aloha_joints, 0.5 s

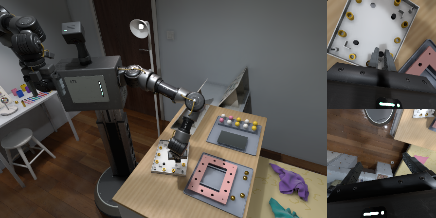R joints 163 4 -121 98 -52 69 -172, 384 -51 671, 0 0 -100, 0 100 0, 110. L joints 69 63 -114 99 -72 2 128, 257 480 79, -47 -2 -88, -5 100 1, 15. Torso joints 845. Base. Camera 1132 460 1100, -81 -4 -59, 0 100 -6
[1.210, 1.101, -1.997, 1.726, -1.248, 0.027, 2.230, 0.14, 2.853, 0.074, -2.106, 1.712, -0.911, 1.207, -3.008, 1.00, 0.845, 0.000, 0.000, 0.000]

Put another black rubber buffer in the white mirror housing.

[1.182, 1.078, -1.991, 1.703, -1.224, 0.038, 2.255, 0.10, 2.853, 0.073, -2.109, 1.709, -0.911, 1.209, -3.010, 1.00, 0.844, 0.000, 0.000, 0.000]
